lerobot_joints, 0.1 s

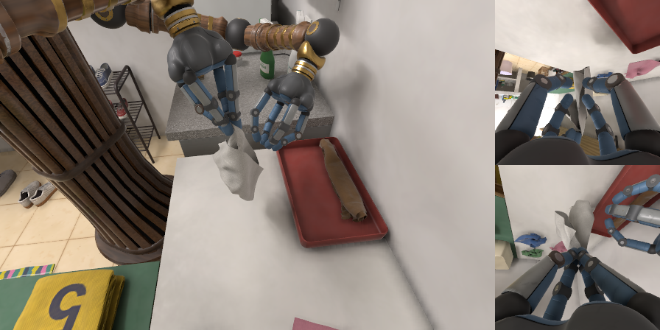R joints 33 106 -82 120 80 -101 79, 653 -97 1127, 44 -23 -87, 90 14 42, 1, tips 0 -8 181, 10 1 183, 2 12 185, -10 0 183. L joints 32 72 -71 81 111 -87 -110, 711 0 1013, -29 -66 -69, 84 17 -51, 33, tips 0 27 179, 26 0 179, 0 -26 179, -27 0 179. Torso joints 264. Base. Camera 834 -444 1419, -26 62 -74, 94 33 -5
{"right_j1.pos": 33.5, "right_j2.pos": 105.7, "right_j3.pos": -81.8, "right_j4.pos": 119.6, "right_j5.pos": 79.7, "right_j6.pos": -101.2, "right_j7.pos": 79.5, "right_grip.pos": 0, "right_thumb_x.pos": 0.0, "right_thumb_y.pos": -8.1, "right_thumb_z.pos": 181.1, "right_index_x.pos": 9.6, "right_index_y.pos": 0.8, "right_index_z.pos": 183.4, "right_middle_x.pos": 2.0, "right_middle_y.pos": 12.0, "right_middle_z.pos": 184.5, "right_ring_x.pos": -9.9, "right_ring_y.pos": 0.0, "right_ring_z.pos": 183.4, "left_j1.pos": 31.8, "left_j2.pos": 72.3, "left_j3.pos": -70.7, "left_j4.pos": 81.0, "left_j5.pos": 111.4, "left_j6.pos": -86.7, "left_j7.pos": -110.4, "left_grip.pos": 17, "left_thumb_x.pos": 0.0, "left_thumb_y.pos": 26.8, "left_thumb_z.pos": 178.7, "left_index_x.pos": 26.3, "left_index_y.pos": -0.3, "left_index_z.pos": 179.1, "left_middle_x.pos": 0.1, "left_middle_y.pos": -26.3, "left_middle_z.pos": 178.8, "left_ring_x.pos": -26.9, "left_ring_y.pos": 0.0, "left_ring_z.pos": 178.7, "t1.pos": 264.1, "forward.pos": 0.0, "left.pos": 0.0, "turn_left.pos": 0.0}

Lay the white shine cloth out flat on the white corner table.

{"right_j1.pos": 33.4, "right_j2.pos": 105.7, "right_j3.pos": -81.8, "right_j4.pos": 119.6, "right_j5.pos": 79.7, "right_j6.pos": -101.2, "right_j7.pos": 79.5, "right_grip.pos": 0, "right_thumb_x.pos": 0.0, "right_thumb_y.pos": 18.0, "right_thumb_z.pos": 163.8, "right_index_x.pos": -31.4, "right_index_y.pos": 0.0, "right_index_z.pos": 157.4, "right_middle_x.pos": 0.3, "right_middle_y.pos": -30.6, "right_middle_z.pos": 157.7, "right_ring_x.pos": 32.3, "right_ring_y.pos": 0.4, "right_ring_z.pos": 156.4, "left_j1.pos": 32.0, "left_j2.pos": 71.9, "left_j3.pos": -70.6, "left_j4.pos": 81.2, "left_j5.pos": 111.3, "left_j6.pos": -86.3, "left_j7.pos": -110.5, "left_grip.pos": 17, "left_thumb_x.pos": 0.0, "left_thumb_y.pos": 25.3, "left_thumb_z.pos": 178.7, "left_index_x.pos": 24.9, "left_index_y.pos": -0.3, "left_index_z.pos": 179.1, "left_middle_x.pos": 0.1, "left_middle_y.pos": -25.0, "left_middle_z.pos": 178.9, "left_ring_x.pos": -25.6, "left_ring_y.pos": 0.0, "left_ring_z.pos": 178.8, "t1.pos": 264.0, "forward.pos": 0.0, "left.pos": 0.1, "turn_left.pos": 0.0}
